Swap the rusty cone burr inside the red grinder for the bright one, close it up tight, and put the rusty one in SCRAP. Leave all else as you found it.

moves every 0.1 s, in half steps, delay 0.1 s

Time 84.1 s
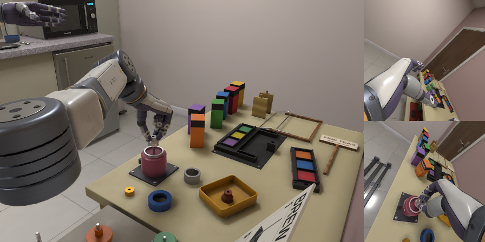C525 R482591419500600500576500565010t515534624i524559625m506558625r490542556l478542551e457544319 L396523492593517469467506406096t515512623i521394624m504394625r487393622l472396602e307593483

hold
R500500500
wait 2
R500504500
R500512500
R500520500
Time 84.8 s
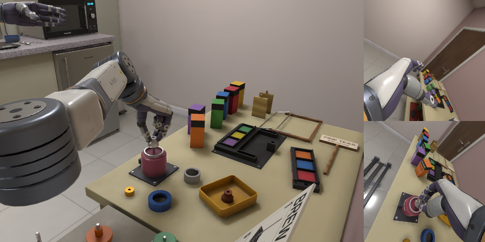C525 R482592419500600500576500565010t515534624i524559625m506558625r490543556l478542551e457544319 L395523492593517469467506406096t515512623i521394624m504394625r487393622l472396602e307593483

R500526500
R500526500e500498500
R500522500
R500514500
hold
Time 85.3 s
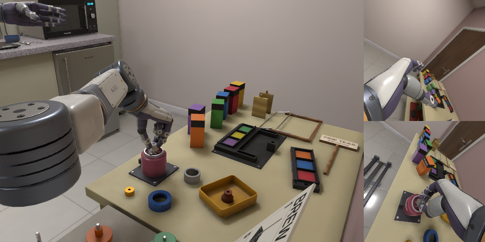C525 R482597419500600500576500564010t515534624i524559625m506558625r490543556l478542551e457544319 L396523492593517469467506406096t515512623i521394624m504394625r487393622l472396602e307593483

R500504500
hold
hold
hold
Rt499509497i499495498m500496498
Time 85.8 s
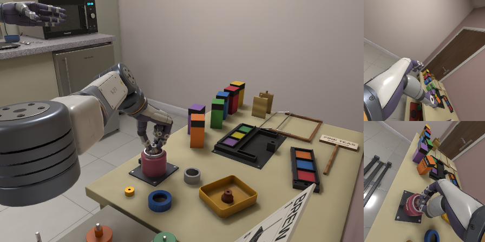C525 R482598419500600500576500565010t515534624i524559625m506558625r490543556l478542551e457544319 L395523492593517469467506406096t515512623i521394624m504394625r487393622l472396602e307593483

R500500500t500503499i500498499m500498499
Rt500499500i500501500m500501500
Rt500497500i500504500m500503500
Rt500495500i500505500m500505500
R500498500500498498500t500489500i500512500m500513500r500499502l500498504
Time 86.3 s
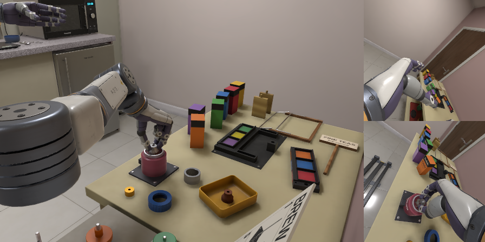C525 R482598419500600500576500565015t515531624i524562625m506560625r490543556l478542551e457544319 L395523492593517469467506406096t515512623i521394624m504394625r487393622l472396602e307593483

R500494500500490498500t500492500i500509500r500498506l500499503
R500486500500480500500m500507500r500499504l501498506
R500470500500470500500m500501500l501500503
R498456498500464500500r500500502l500500503
R490452482500460500500l500500502
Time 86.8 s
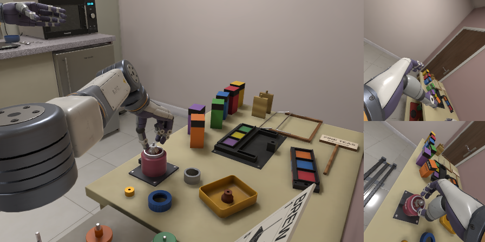C525 R482593419501600500564499577035t515522624i524571625m506571625r490541561l478540557e457544317 L396523492593517469467506406096t515512623i521394624m504394625r487393622l472396602e307593483

R481456460500460500500r500500502
R467470431500460500500r500500502
R458488411500460500500r500500502l501500501
R456510407500458500500r500500502
R460526417500460502500
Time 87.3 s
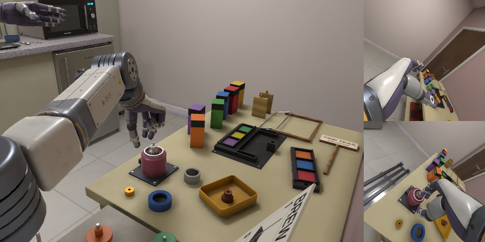C525 R474588403501600501536499593035t515522624i524572625m506571625r490541565l479540559e449552301 L395523492593517469467506406096t515512623i521394624m504394625r487393622l472396602e307593483

R469546439498460502500r500499501l500499501e461540447
R481560460498460502500r500499501e475530468
R490562480500458500500
R498558492500460500500
R500548498500464500500
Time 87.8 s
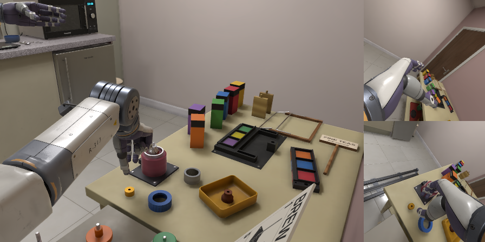C525 R470600394500600501504499600035t515522624i524572625m506571625r490540566l478539560e443558293 L396523492593517469467506406096t515512623i521394624m504394625r487393622l472396602e307593483

R500538500498468500500
R500526500500478500500
R500516500500486500500
hold
hold
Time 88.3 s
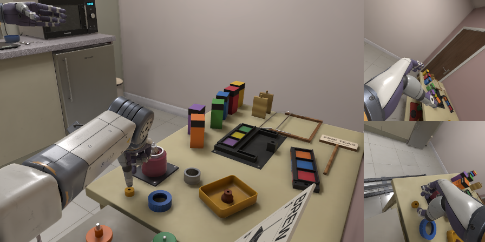C525 R470606394500600500487500599035t515522624i524572625m506571625r490540566l478539560e445556295 L396523492593517469467506406096t515512623i521394624m504394625r487393622l472396602e307593483

R500500500
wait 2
R500506500
R498514498
R496528498
R496536498
R498540500
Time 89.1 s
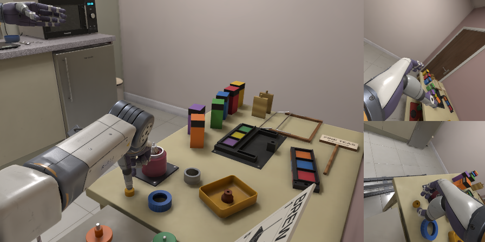C525 R469609394500600500487500599035t515522624i524572625m506571625r490540566l478539560e445556295 L395523492593517469467506406096t515512623i521394624m504394625r487393622l472396602e307593483

R500536500t500504500i500496500m500496500
R500526500
R500516500m500496500
R500508500t500503500i500497500m500496500
Rt500503500i500497500m500496500
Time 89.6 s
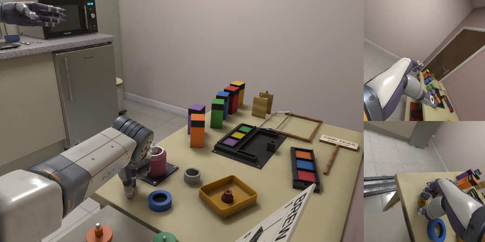C525 R469616394500600500487500599027t515526624i524568625m506567625r490540566l478539560e445556296 L396523492593517469467506406096t515512623i521394624m504394625r487393622l472396602e307593483

Ri500496500m500496500
Rt500503500i500496500m500496500
Rt500503500i500496500m500496500
Rt500499500i500496500m500501500
Rt500501500i500501500m501500500
